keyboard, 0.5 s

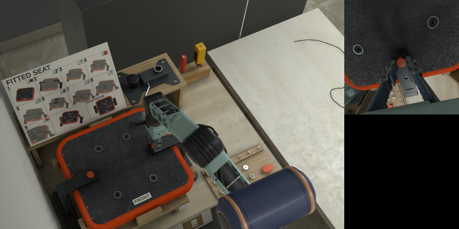R -18 1594 879, 0 100 -1, -47 1 88, 25. Base. Camera 1865, 3 84 54, 100 -3 0

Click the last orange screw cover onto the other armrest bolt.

> z13
